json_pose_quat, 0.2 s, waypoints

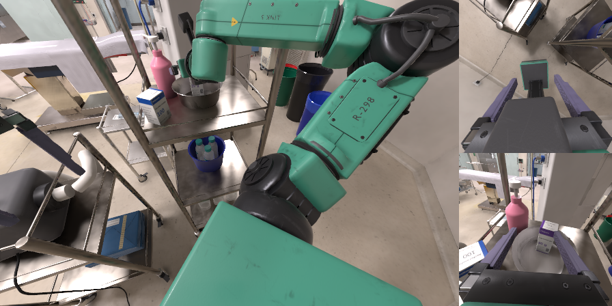R 442 -469 126, 76 -55 -34, -59 -81 1, 80. L 388 -41 100, 0 0 -100, 0 -100 0, 80. Camera 87 -71 312, 30 -59 -75, -89 -46 0
{"right": {"position": [0.442, -0.469, 0.126], "rotation": [0.179, 0.780, -0.252, 0.544], "gripper": 0.080}, "left": {"position": [0.388, -0.041, 0.100], "rotation": [0.000, -1.000, -0.001, 0.001], "gripper": 0.080}}

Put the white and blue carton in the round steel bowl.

{"right": {"position": [0.451, -0.447, 0.121], "rotation": [0.130, 0.841, -0.227, 0.474]}, "left": {"position": [0.389, -0.042, 0.100], "rotation": [0.000, -1.000, -0.001, 0.000]}}
